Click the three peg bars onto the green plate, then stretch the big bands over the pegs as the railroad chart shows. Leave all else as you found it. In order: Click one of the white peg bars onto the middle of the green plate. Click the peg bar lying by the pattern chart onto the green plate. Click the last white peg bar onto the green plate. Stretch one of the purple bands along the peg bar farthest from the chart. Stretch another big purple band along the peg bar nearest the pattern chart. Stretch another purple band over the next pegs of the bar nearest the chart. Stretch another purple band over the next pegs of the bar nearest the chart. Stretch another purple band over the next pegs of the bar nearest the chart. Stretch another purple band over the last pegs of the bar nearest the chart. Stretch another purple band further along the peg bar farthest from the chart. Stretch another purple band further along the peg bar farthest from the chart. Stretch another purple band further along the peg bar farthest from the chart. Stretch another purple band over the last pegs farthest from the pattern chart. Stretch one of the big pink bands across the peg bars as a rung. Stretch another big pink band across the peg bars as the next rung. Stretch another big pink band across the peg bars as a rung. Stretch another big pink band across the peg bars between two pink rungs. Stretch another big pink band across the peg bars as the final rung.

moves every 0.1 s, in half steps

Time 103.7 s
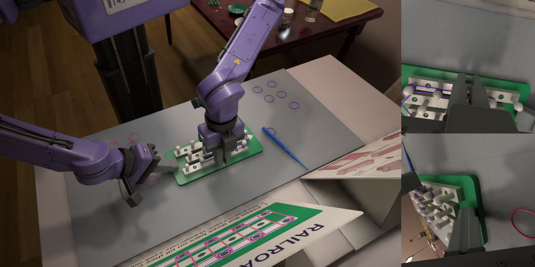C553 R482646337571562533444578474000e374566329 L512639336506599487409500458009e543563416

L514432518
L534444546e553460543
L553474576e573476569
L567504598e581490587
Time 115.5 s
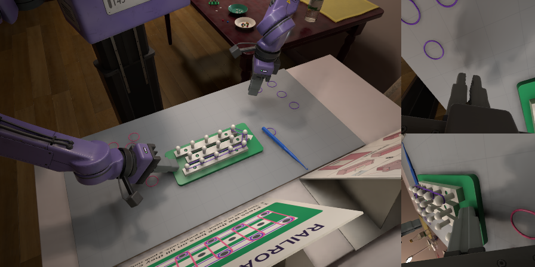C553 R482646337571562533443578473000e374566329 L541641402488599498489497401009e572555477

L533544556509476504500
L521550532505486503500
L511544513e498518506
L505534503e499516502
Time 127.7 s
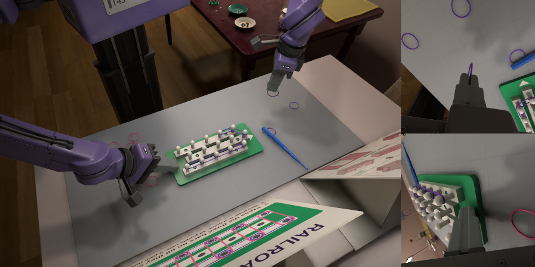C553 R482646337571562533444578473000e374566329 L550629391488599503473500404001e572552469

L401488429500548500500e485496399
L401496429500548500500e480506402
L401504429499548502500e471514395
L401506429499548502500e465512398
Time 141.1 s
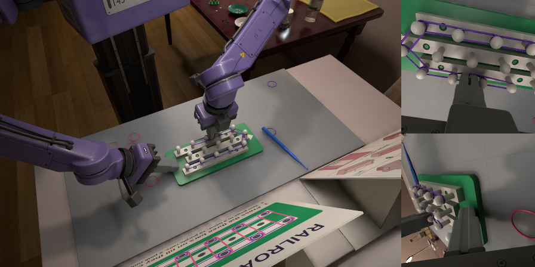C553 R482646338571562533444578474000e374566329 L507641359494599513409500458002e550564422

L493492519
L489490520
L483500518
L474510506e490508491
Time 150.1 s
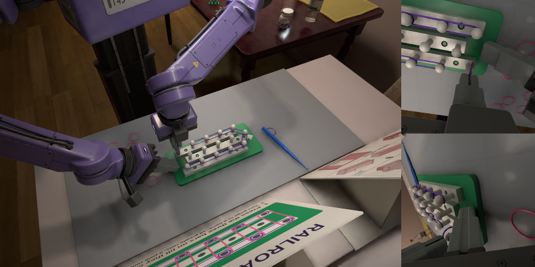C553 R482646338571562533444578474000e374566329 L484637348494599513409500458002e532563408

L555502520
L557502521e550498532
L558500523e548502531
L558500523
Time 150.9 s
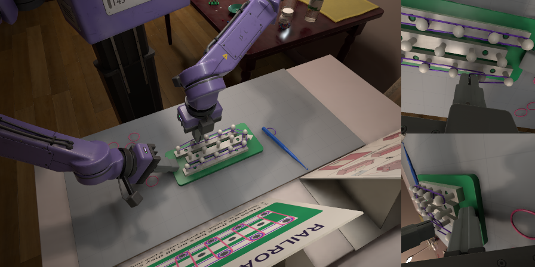C553 R482646338571562533444578474000e374566329 L497638354494599513409500458002e544563416

L507534498
L502530507
L496510514
L493492519
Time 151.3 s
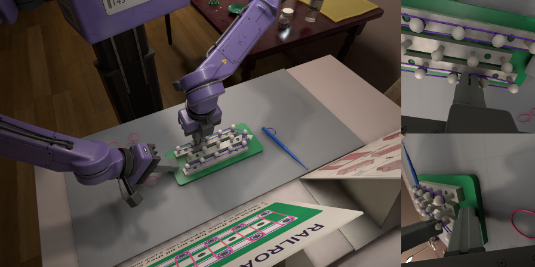C553 R482646338571562533444578474000e374566329 L497641356494599512409499458002e544565417

L487490519e509494506
L481500518e500502500
L474510506e489506493
L469512492e477506484
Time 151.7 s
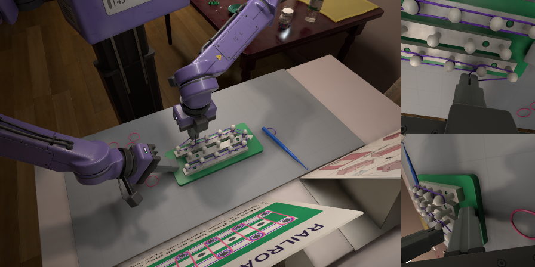C553 R482646338571562533444578474000e374566329 L493641358494599512409500457002e545564417

L476510490e477508484
L486506492
hold
hold
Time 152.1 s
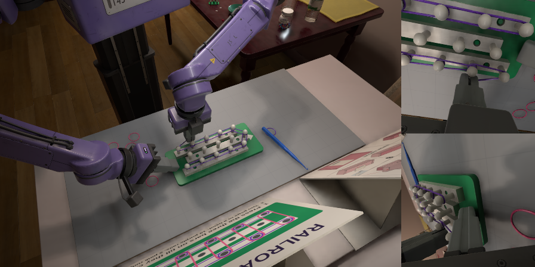C553 R482646338571562533444578474000e374566329 L491642357494599512410500457002e542565415

hold
L499502498502500501510
L499502498502500501508
hold
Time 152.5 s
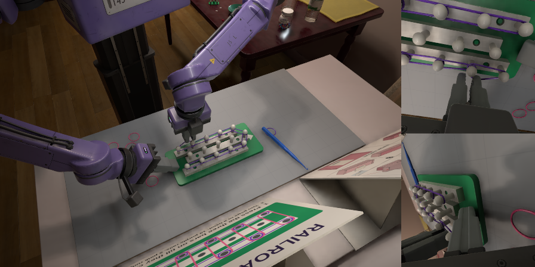C553 R482646338571562533444578474000e374566329 L491642357494599513410500457009e542565415

L501502498
L501492498
L501474498
R498512501 L502460499496504499500
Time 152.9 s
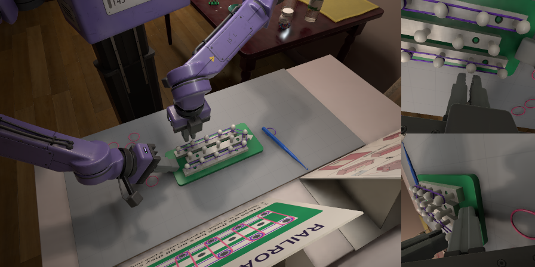C553 R482646338571562533444578474000e374566329 L490639357494599513409500458009e542564415

R492498498 L504456499490514497500
R488482497500502508500 L504462499483524495500e520480511
R483466494504506516500 L504468501479534493500e523486516
R485456494507514520500 L505474505476538490500e524490519
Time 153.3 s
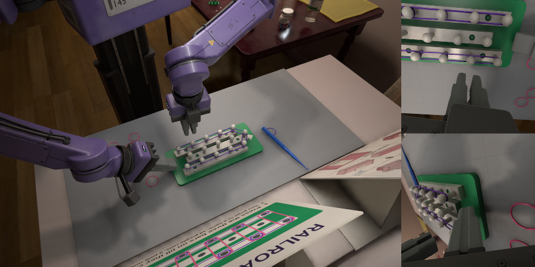C553 R481643337568566532439575476000e373563330 L491633357498600504404499471009e545560417

R488462497511518528500 L506478508474540487500e526488521
R492472498514522535500 L512484509475542485500e527490524
R495476497513524537500 L514488510475542485500e525494523
R493480494513528537500 L518492511477542484500e526496525
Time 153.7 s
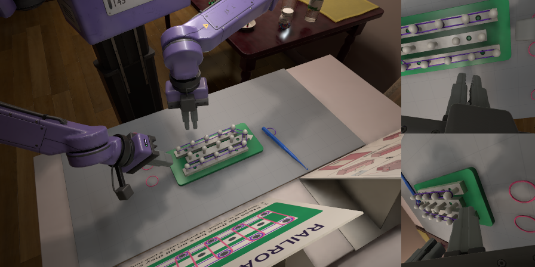C553 R479638336559575529424564489000e374556329 L493630358506599488400505494009e549558420

R489480493511528536500 L517494513478540482500e524500525
R488482491511530536500 L517496515478540480500
R485488488509530536500 L517498515479538478500
R485496486507532535500e525474492 L517502513479538476500
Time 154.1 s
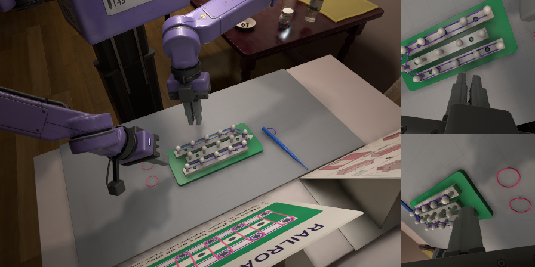C553 R477635335547585525412547507000e377550327 L496629361513596474403517516009e554558425

R486504484507532535500 L517504513479538476500
R486510484505532534500 L517504513480538474500
R486514484504532532500 L517504513482538473500e517506521
R487516486504532532500 L517506513483536471500e512504516
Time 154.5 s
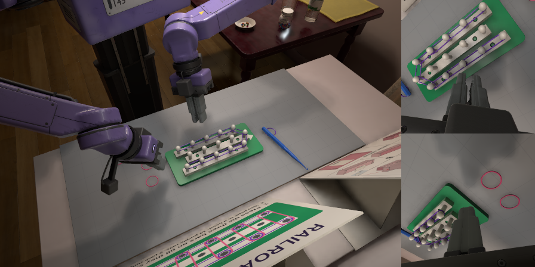C553 R475637332534592520408529525000e382546326 L499630363519589460412534534009e556558428

R489518487502534532500 L517508513483536471500e511506515
R491518487502534533500 L518510511483534469500e508500510
R489518487500534533500 L518510509484534467500e506500508
R489518487498534532500 L517514506484532465500e501506502
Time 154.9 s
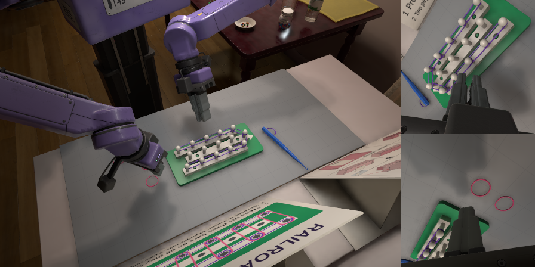C553 R473640330520597516411511544000e390542324 L502631364526581447429553546009e558558430

R489518487496536530500 L513516505484532465500
R492514490496530524500 L512518503485530463500
L510518501487530463500
R499504498 L509520498487528462500
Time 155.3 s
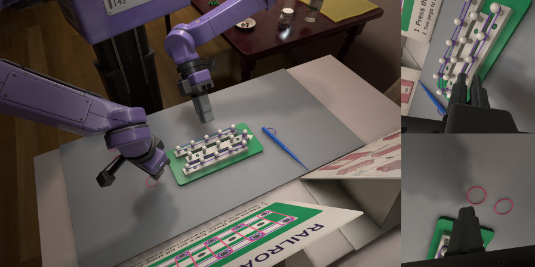C553 R472642328509599511418501557000e398538324 L504634365531570435451570552009e557559429

R498502499499502502500 L505520495487526462500
L503524495489522464500
L504528491491518471500
L504526493494512482500
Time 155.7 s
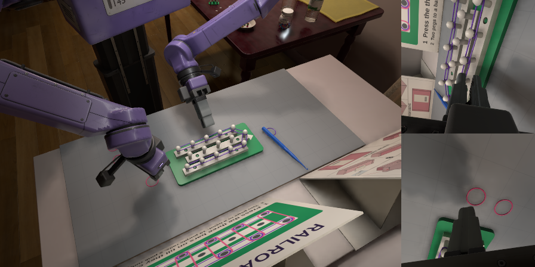C553 R471642328509599511418501557000e399538324 L505638363535559427473581552009e554561426

L503516495
hold
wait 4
L499500502
L497498503
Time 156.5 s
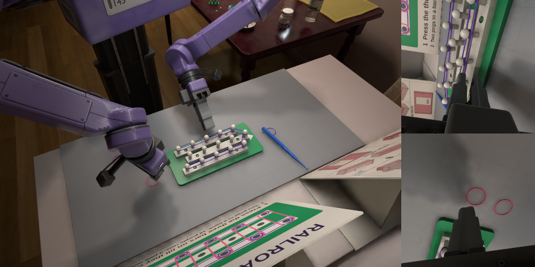C553 R471642328509599511418501557000e399538324 L505640363535557426475582552009e553562425

hold
hold
hold
R500500500500500500510 L500500500500500500497
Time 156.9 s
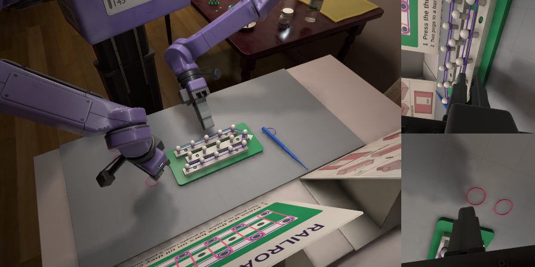C553 R471642328509599511418501557000e399538324 L505640363535557426475582552009e553562425

hold
hold
L500500500500500500497
hold
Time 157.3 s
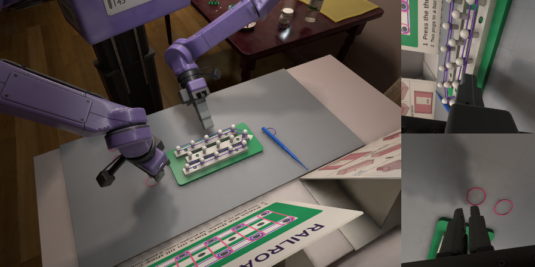C553 R471642328509599511418501557010e399538324 L505640363535557426475582552000e553562425

R501504498500510500500 L504510493
R499508496499524502500 L508524486e493514496
R498514493499534502500 L508536484e491522496
R496516491499540502500 L505538489
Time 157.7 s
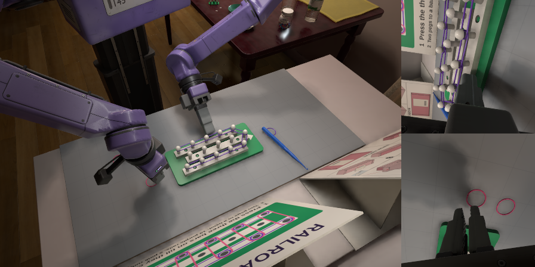C553 R471644327509599510426500568010e399538324 L506644361535557426475582552000e552564424

R498516493500540500500e498504499 L503532495
R498518493500540500500e502504499 L501526498
R499520498502536501500 L500516500
R499524496502532501500
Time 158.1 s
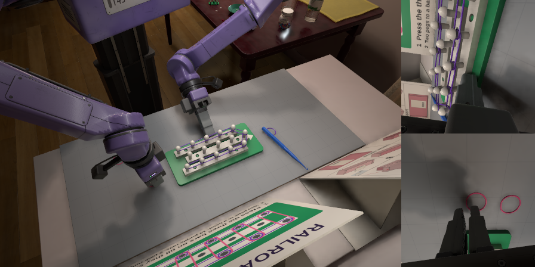C553 R471646327511599508443500582010e400538324 L506646361535556425476583551000e551566424

R501526496502522501500
R501524496 L500516500504500501500
R501516496
R501508498
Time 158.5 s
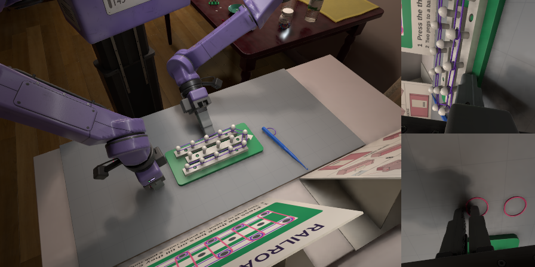C553 R471650326512599507450500586010e402539323 L506646361536555425477583550000e551566424

hold
hold
R501502498500500500497
hold
R501502498500500500497
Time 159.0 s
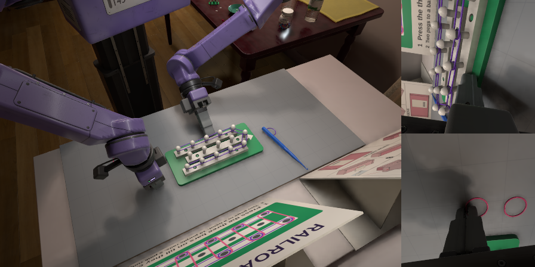C553 R471650326512599507450500586004e402539323 L506646361536555425477583550000e551566424

hold
hold
hold
R501496498
R497480503500500500505
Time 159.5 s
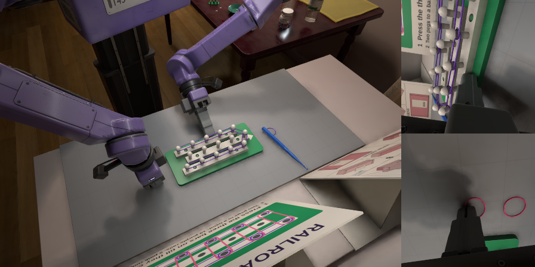C553 R470650327512599507450500586002e402539323 L506646361536555425477583550000e551566424

R493466511
R489462520
R482460530e469480508
R477454540
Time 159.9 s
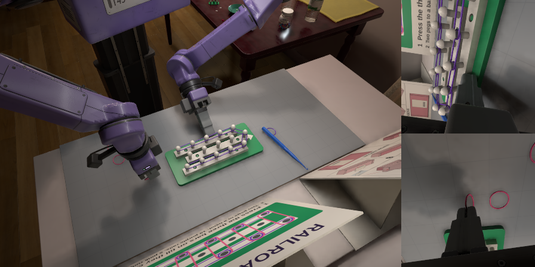C553 R468643331512599506450500586002e398535324 L506646361536555425477583550000e551566424

R479436540502504501500
R491414529502512501500
R514404524501522502500
R550416532501530502500e530442518
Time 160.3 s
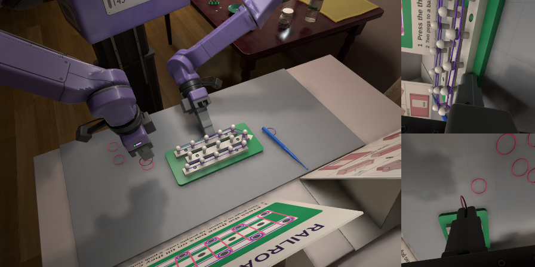C553 R467629336513599506457500590002e392528328 L506646361536555425477583550000e551567424

R581440546501532502500e579446514
R605470558501534502500e616456514
R615488565500534500500e633466520
R619498568500534500500e637476528
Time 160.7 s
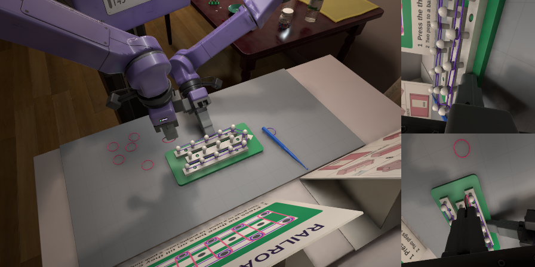C553 R484623346512599503475500597002e408520330 L506646361536555425477583550000e551567424

R618502570501534498500
R619502568501534498500
R619502568501534498500
R619502568501534496500e617504557
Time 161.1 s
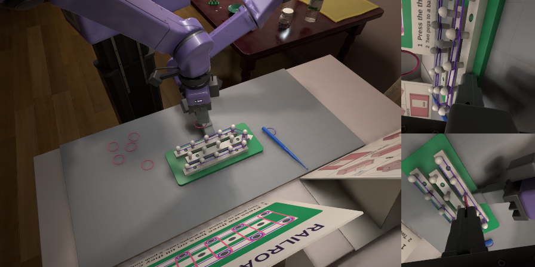C553 R503623358512599500495500600002e431517338 L506646361536555425477583550000e551567424

R615506565501534496500e607514559
R603516558501530496500e594522553
R583526544501526498500
R553534528501520498500
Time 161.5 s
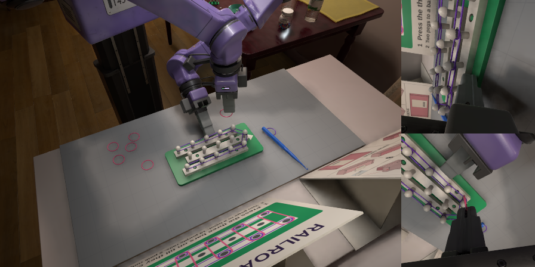C553 R520625368513599498512501599002e448520347 L506646361536555425477583550000e551567424

R528534511501514498500
R510524501
R503512497
hold
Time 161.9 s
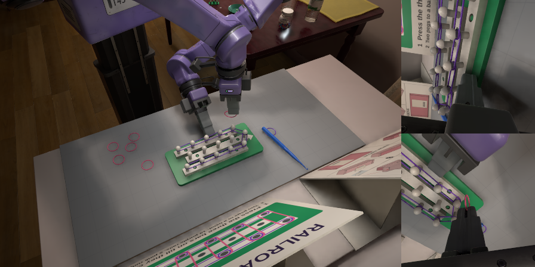C553 R522629369514599498517500599002e452522350 L506646361536555425477583550000e551567424

hold
hold
hold
hold
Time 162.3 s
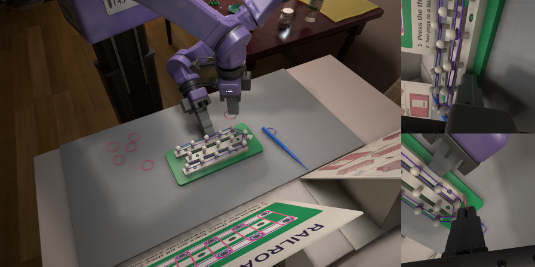C553 R522629369514599497517500599002e452522350 L506646361536555425477583550000e551567424

R502502492
hold
R502504492
hold
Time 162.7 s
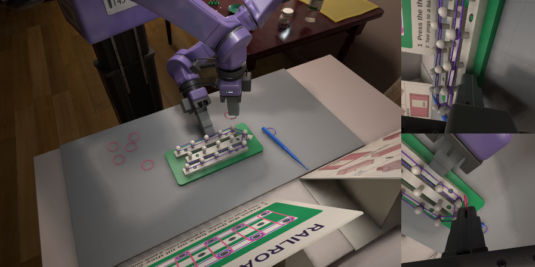C553 R522629369514599497517500599002e452522350 L506646361536555425477583550000e551567424

hold
hold
hold
hold
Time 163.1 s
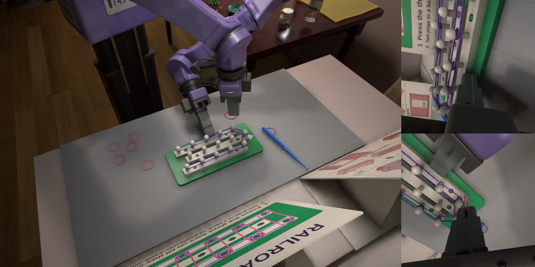C553 R522629369514599497517500599002e452522350 L506646361536555425477583550000e551567424

hold
hold
R499518498502502501500
R499534496
